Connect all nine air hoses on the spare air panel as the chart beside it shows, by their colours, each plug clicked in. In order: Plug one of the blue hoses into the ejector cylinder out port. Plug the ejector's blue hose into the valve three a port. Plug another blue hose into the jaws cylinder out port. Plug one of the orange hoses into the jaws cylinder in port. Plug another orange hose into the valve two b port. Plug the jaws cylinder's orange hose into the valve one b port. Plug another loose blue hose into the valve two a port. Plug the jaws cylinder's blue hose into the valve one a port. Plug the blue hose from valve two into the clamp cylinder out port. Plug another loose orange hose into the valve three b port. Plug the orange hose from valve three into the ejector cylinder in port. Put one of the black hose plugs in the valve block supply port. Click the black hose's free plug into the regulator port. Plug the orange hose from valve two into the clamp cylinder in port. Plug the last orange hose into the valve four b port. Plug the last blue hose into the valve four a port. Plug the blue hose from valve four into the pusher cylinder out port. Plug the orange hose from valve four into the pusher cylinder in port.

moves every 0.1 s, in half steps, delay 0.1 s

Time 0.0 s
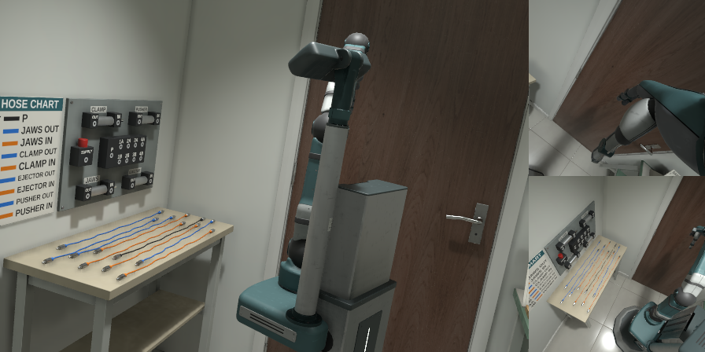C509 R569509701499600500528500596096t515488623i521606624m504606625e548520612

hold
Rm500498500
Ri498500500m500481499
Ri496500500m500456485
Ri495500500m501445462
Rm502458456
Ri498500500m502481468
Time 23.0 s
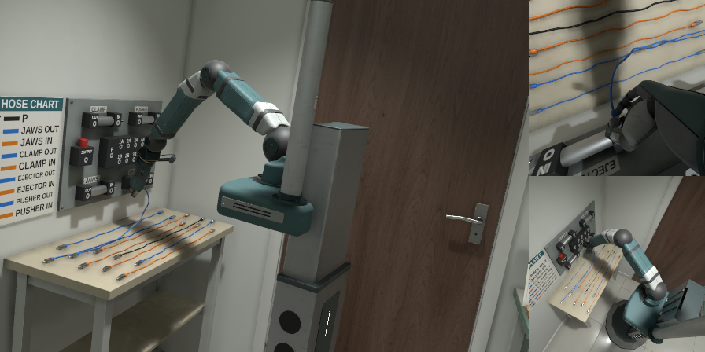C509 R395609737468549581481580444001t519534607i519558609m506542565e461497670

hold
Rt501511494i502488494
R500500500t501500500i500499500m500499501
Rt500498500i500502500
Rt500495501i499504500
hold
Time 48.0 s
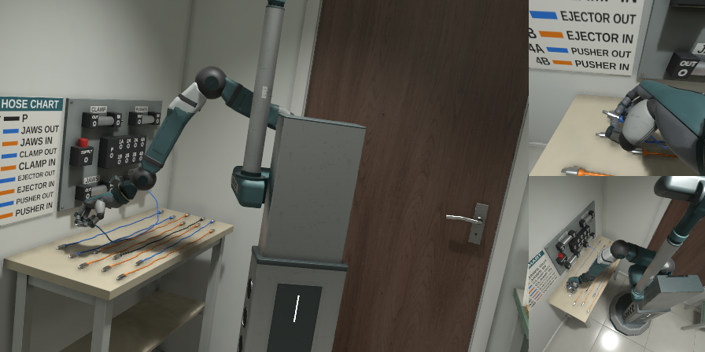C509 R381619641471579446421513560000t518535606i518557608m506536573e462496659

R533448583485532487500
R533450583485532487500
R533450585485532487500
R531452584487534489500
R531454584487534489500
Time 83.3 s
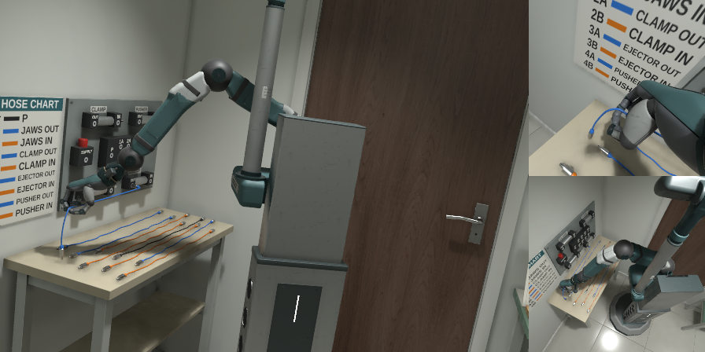C509 R373611625487594467402493520000t518538606i520548607m506545563e463497651

R469514485495504503500
R474524489495504503500
R485534499496504501500
R493538508497504501500
R499534516
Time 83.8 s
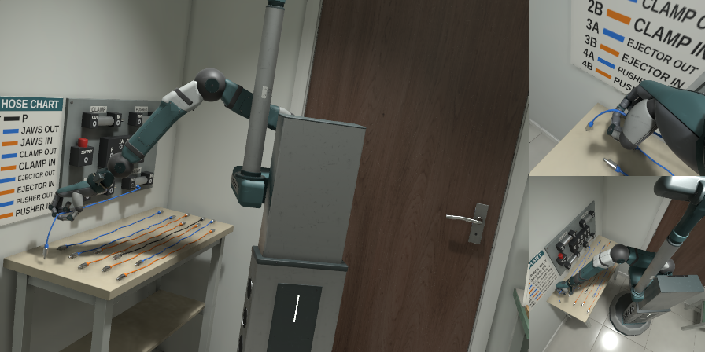C509 R367617623485592464403493524000t518538606i520548607m506545563e460503650

R506532521502502501500
R508530526503502499500
R509526530503502499500
R510524533503502499500
R510524533503502499500
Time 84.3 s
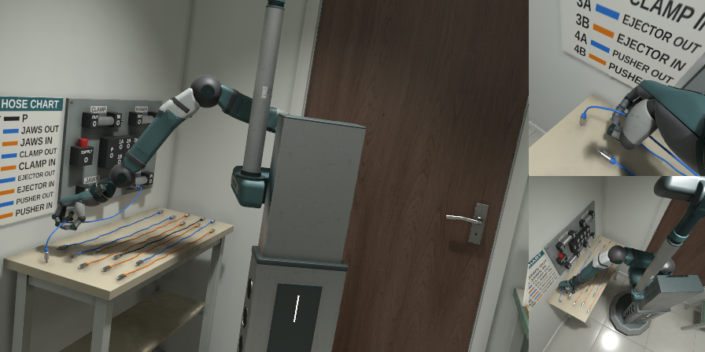C509 R369626630484593466404493526000t518538606i520548607m506545563e457509653

R510522533504502499500
R510522533
R511524531503502499500
R509526528503502499500
R509526528504502499500
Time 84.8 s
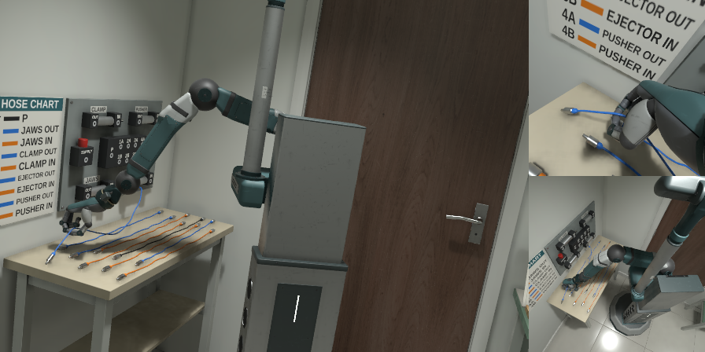C509 R372632639485594469404493527000t518538606i520548607m506545563e456512656

R511524529
R511524529503502499500
R508522526503502499500
R505514516
R502504507502500501500
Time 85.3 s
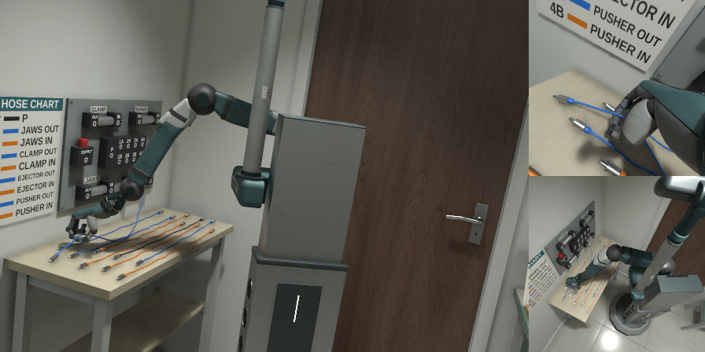C509 R374638646485595472404493528000t518538606i520548607m506545563e455515659

hold
hold
hold
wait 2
R500504500t501504498i501497498m500499501
R500508500t500498501i499506500m500499505
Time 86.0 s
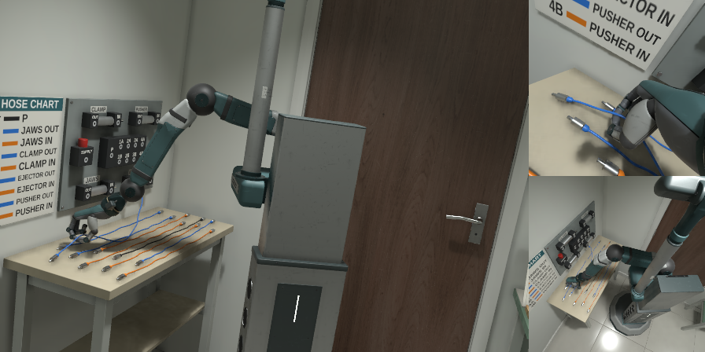C509 R374639646485595472404493528000t518538606i520548607m506545563e455516659

R500508500t500490501i498516501m500498509
R503508499t499489499i497519500m500500508
Rt499489500m500500503
R500502500m500500504
hold
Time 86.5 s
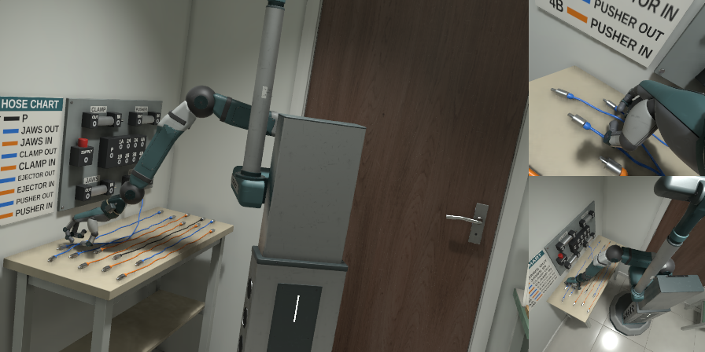C509 R374640646485595472404493528015t517526606i517568607m507544572e454517659

hold
hold
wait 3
R497488491500498500500t500501499i500499500
R493478477500496500500t500504499i500497500m500500498
R487476458498494499500t500501500i500499500m500500499
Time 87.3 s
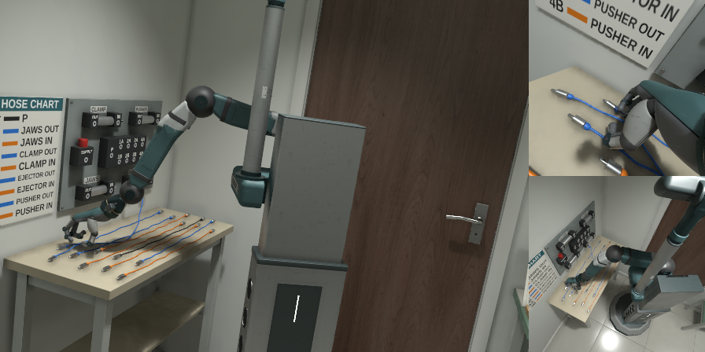C509 R373639644485595472404493527015t517526606i517568607m507543575e455516658

R481480443497494501500t500503499i500498499m500500499
R479490436497492501500t500499500i500499500m500500501
R479498436496494501500t500501500i500497500m500500499
R485502444496496501500t501503499i501496499m500500497
R488500460497496501500t501500500i500499500m500500501
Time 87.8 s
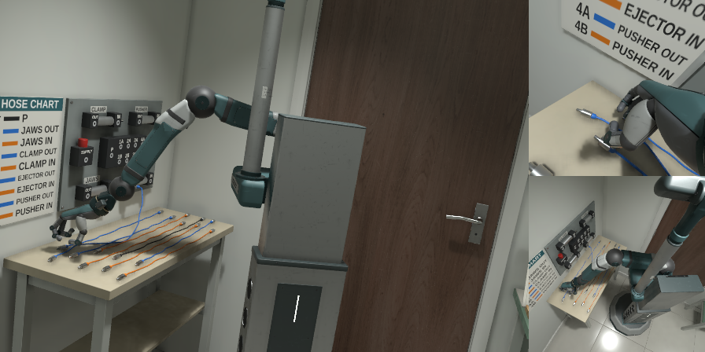C509 R368636629486594468403493522011t517528606i518565607m507543573e455518651

R494500479i500501501
Rt500499501
hold
hold
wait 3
R499510489500498500500
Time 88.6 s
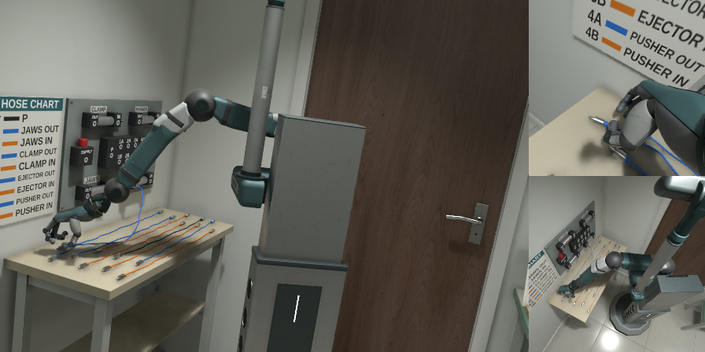C509 R367636625486594468402493520011t518529606i518565608m507543574e455519650

R498522480
R496532480500498500500
R498534482500498500500
R497528489
R496520494497500501500
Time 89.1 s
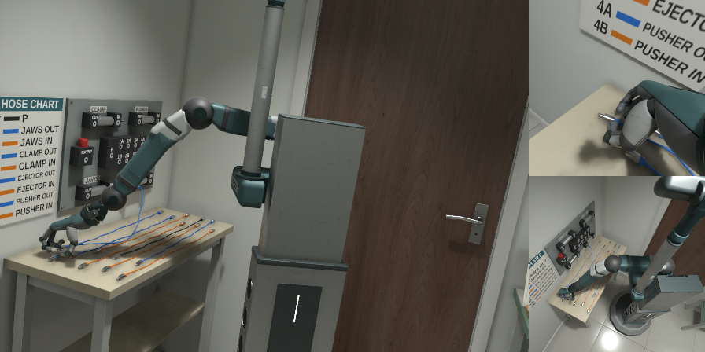C509 R366643620488594467402493518011t518529606i518565608m507543574e454527647

R490510499493506502500
R480502504486514504500
R477500505484516505500
R477500505485514506500
R478500508485514506500
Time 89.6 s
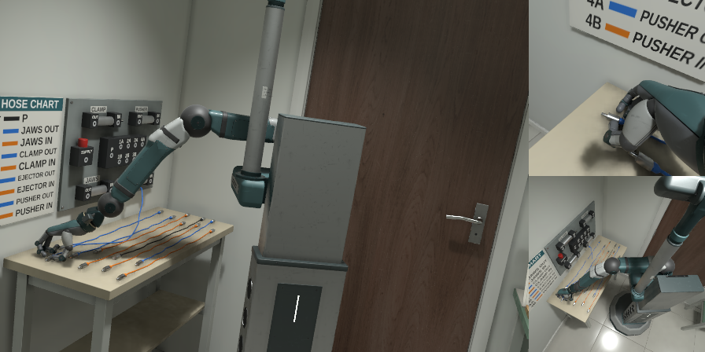C509 R362645620482590460404493528011t518529606i518565608m507543574e453533648

R480500508485514506500
R492500504491508503500
R504500499
hold
R503500499
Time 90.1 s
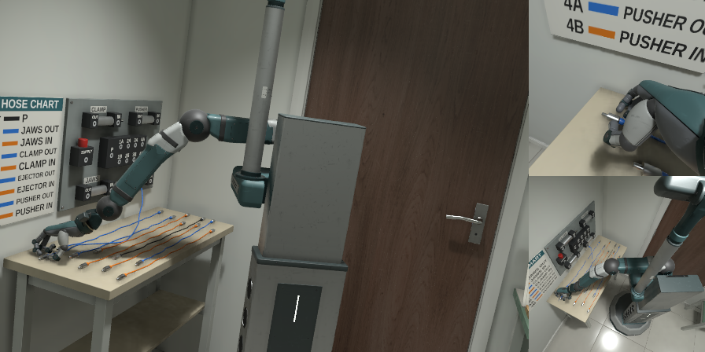C509 R359645621476585454407493536011t518529606i518565608m507543574e453535649

hold
hold
hold
hold
hold
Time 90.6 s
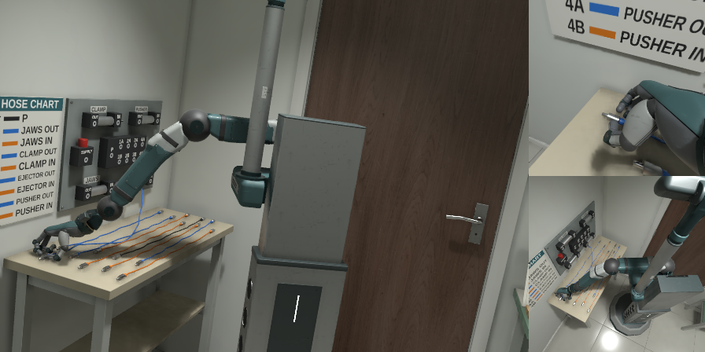C509 R359645620476585454407493535011t518529606i518565608m507543574e453535648

R502500501
R502502501
R502504501
R504504501
hold
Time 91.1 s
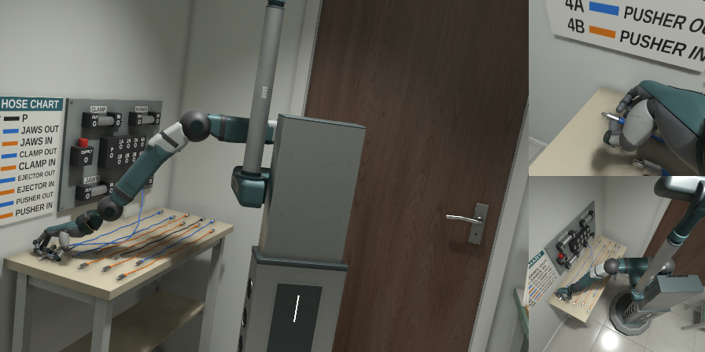C509 R360645621476585454407493536011t518529606i518565608m507543574e453535648

Rt499499501
hold
Rt499498501
Rt499504501i500495500
hold
Rt499504500i500495500
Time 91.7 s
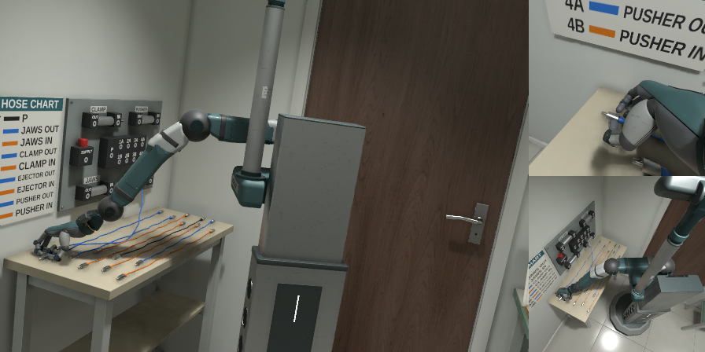C509 R360645621476585454407493536006t518531607i518562608m507543574e453535648

Ri500495500
Rt500502500i501495500
Rt499499500i500499499
Rt500502498i501496497m500500499
Rt501508495i502491494m500500497
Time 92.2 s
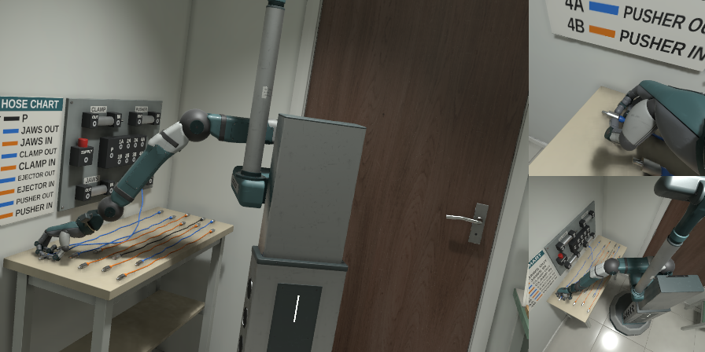C509 R360645621476585454407493536003t518533606i518558607m507543574e453535648

Rt501512494i503488493
Rt500509497i501490496m500500497
Rt500505499i499494498m500500497
Rt500506498i498493497m500500497
Rt500507496i501493496m500500497
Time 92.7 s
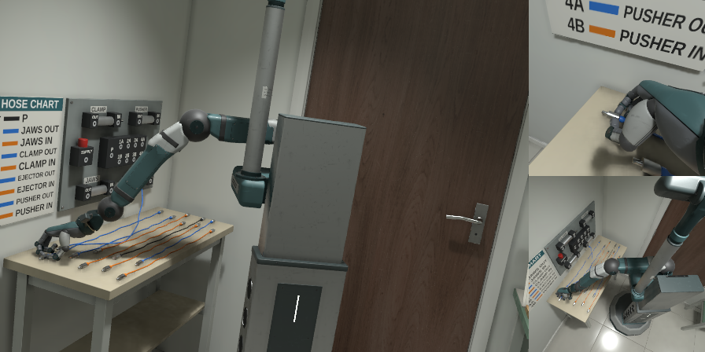C509 R360645621476585454407493536001t518534606i519557607m507543569e453535649

Rt500508496i501492496m499496500
hold
hold
Rm500497502
Rm500497503
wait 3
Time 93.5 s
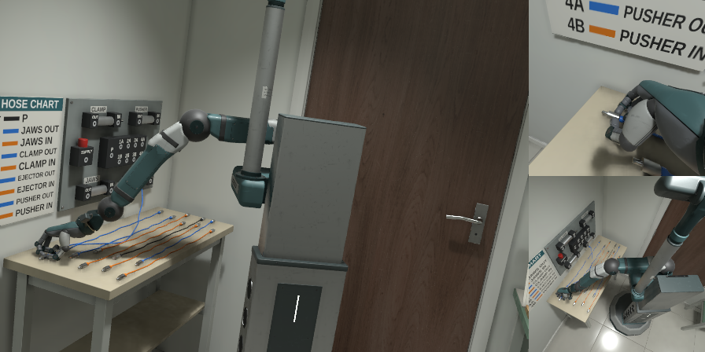C509 R360645621476585454407493535000t518534606i518557607m506537572e453535648

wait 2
R511494499
R521482501
R531466508
R542454520499504497500
R548442539492512493500
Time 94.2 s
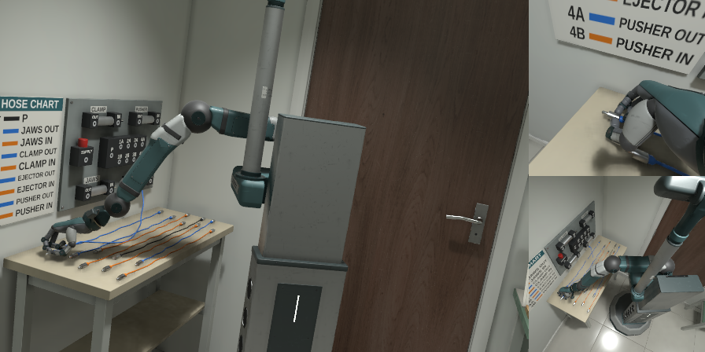C509 R366639623476585454407494537000t518534606i518557608m506537572e454524649

R553434556487520487500
R553434568486526485500
R549436573484528484500
R544440576484530484500
R541442579484532484500
